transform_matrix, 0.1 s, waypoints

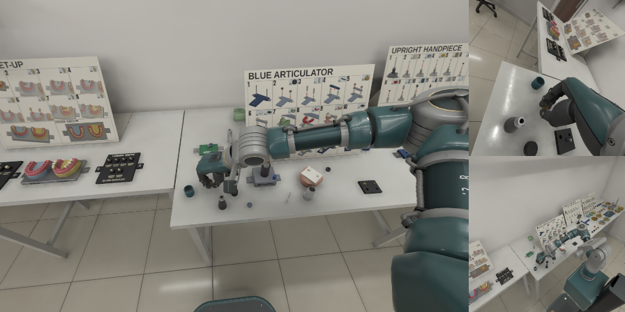R 448 30 31, 2 5 -100, 41 91 5, 2, tips 15 38 124, 24 54 125, 6 57 125, -10 43 56, -22 42 51. Base. Head -6 49. Camera 131 -10 518, 65 -6 -75, -10 -100 0
matrix: -0.910 0.413 0.024 0.448 0.414 0.909 0.047 0.030 -0.002 0.053 -0.999 0.031; gripper: 0.002; thumb: 0.015 0.038 0.124; index: 0.024 0.054 0.125; middle: 0.006 0.057 0.125; ring: -0.010 0.043 0.056; little: -0.022 0.042 0.051
base: 0.000 0.000 0.000
head: -0.098 0.851

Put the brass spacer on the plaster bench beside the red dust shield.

matrix: -0.910 0.414 0.029 0.448 0.415 0.908 0.050 0.030 -0.006 0.057 -0.998 0.017; gripper: 0.000; thumb: 0.015 0.044 0.122; index: 0.023 0.051 0.125; middle: 0.006 0.051 0.123; ring: -0.011 0.042 0.056; little: -0.022 0.042 0.050
base: 0.000 0.001 0.001
head: -0.084 0.853
